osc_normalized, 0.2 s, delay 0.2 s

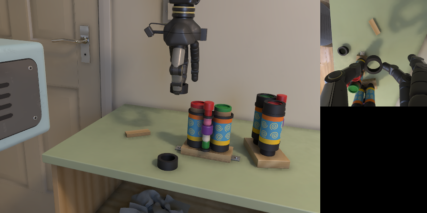R 757 -4 953, 1 0 -100, 97 23 1, 45, tips 0 -36 176, 30 101 174, 0 33 178, -30 101 173. Camera -14 -318 1144, 86 42 -30, 44 -90 3

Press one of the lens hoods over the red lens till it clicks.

[-0.098, -0.153, 0.008, 0.012, 0.005, -0.121, 0.60, 0.000, 0.000, 0.000, 0.000, 0.000, 0.000, 0.000, 0.000, 0.000, 0.000, 0.000, 0.000]
